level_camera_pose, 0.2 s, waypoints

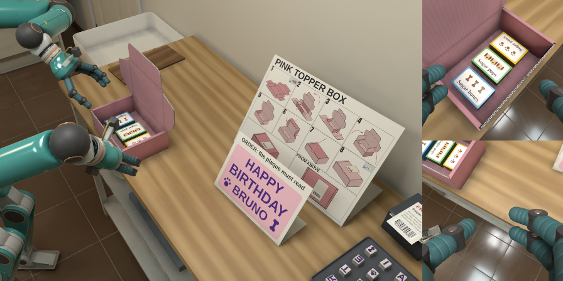R -213 711 663, 19 81 55, 92 5 -39, 34, tips 0 -26 146, 12 25 147, -12 25 147. L -349 749 988, 68 71 -17, -24 0 -97, 96, tips 0 57 146, 12 -56 147, -12 -56 147. Base. Camera 912, 0 69 72, 100 0 0
R447678416519581555592505461034t500500500i500500500m500500500 L413687497568571483476500403096t500500500i500500500m500500500 B500500500

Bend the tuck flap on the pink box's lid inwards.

R447678415519581555592505461034 L413687497568571483476500403097 B503486519
